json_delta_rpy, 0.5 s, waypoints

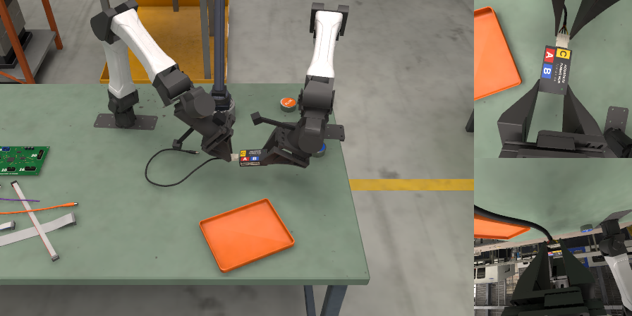R 282 54 91, 3 75 -66, -100 2 -2, 23. L 288 153 106, 0 -46 -89, -100 3 -1, 44. Camera 1179 157 988, -70 -6 -71, -8 100 -1

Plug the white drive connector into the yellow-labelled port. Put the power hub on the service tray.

{"right": {"position": {"x": -4.0, "y": 4.3, "z": -0.8}, "rotation": {"roll": -0.1, "pitch": 0.4, "yaw": 0.4}, "grip": 0.25}, "left": {"position": {"x": -0.1, "y": 0.2, "z": -0.1}, "rotation": {"roll": 0.1, "pitch": 0.0, "yaw": 0.0}, "grip": 0.53}}
